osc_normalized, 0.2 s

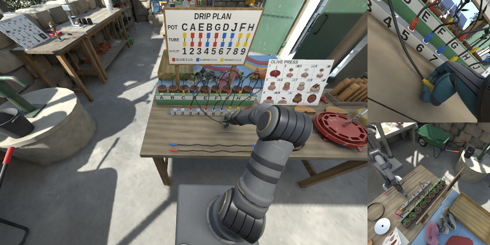R 548 -93 843, 1 7 -100, 99 -14 0, 4, tips 15 26 91, 15 49 92, 6 37 62. Base. Head 1 50. Camera 17 160 1491, 64 1 -77, 2 -100 0

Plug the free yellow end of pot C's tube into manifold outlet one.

[0.000, 0.000, 0.000, 0.000, 0.000, 0.000, 1.00, 0.005, 0.057, -0.035, 0.011, -0.043, -0.034, 0.000, 0.000, -0.020, 0.000, 0.000, 0.000, 0.000, 0.000]
